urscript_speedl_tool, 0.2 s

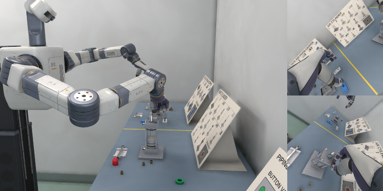R 52 342 1121, 0 100 -1, 24 1 97, 0, tips 15 36 124, 17 57 125, 6 44 71, -10 40 63, -21 39 57. L 5 244 1522, 0 100 0, -97 0 26, 72, tips 15 -4 124, 23 -90 126, 6 -90 125, -10 -40 66, -21 -39 59. Base. Camera 517, 0 20 98, 100 1 0

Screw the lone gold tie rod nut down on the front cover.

speedl(in_tool([-0.001, 0.003, 0.000, 0.00, 0.02, 1.75]), a=5) # right
rq_move(255) # right
set_thumb([0.000, 0.000, 0.000]) # right
set_index([-0.001, -0.006, 0.000]) # right
set_middle([0.000, 0.000, -0.006]) # right
set_ring([0.000, 0.000, -0.006]) # right
set_little([0.000, 0.003, -0.009]) # right
speedl(in_tool([0.000, 0.000, 0.000, 0.00, 0.00, 0.00]), a=5) # left
rq_move(65) # left
set_thumb([0.000, 0.000, 0.000]) # left
set_index([0.000, 0.000, 0.000]) # left
set_middle([0.000, 0.000, 0.000]) # left
set_ring([0.000, 0.000, 0.000]) # left
set_little([0.000, 0.000, 0.000]) # left
set_base([0.000, 0.000, 0.00])
